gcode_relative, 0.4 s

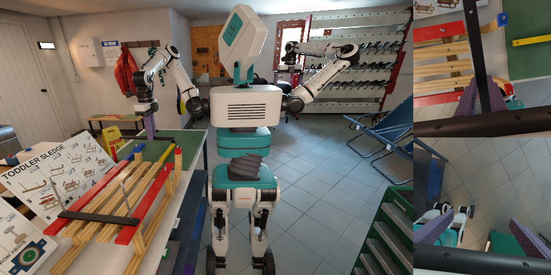R 320 -301 366, 0 0 -100, 0 -100 0, 128. L -102 436 266, 0 0 -100, 99 -13 0, 23. Base. Camera -891 127 602, 91 6 -40, 5 -100 -4

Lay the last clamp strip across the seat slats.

T2 G91 G1 X-60.8 Y6.2 Z-40.8 A0.0 B0.0 C0.5 S0.0
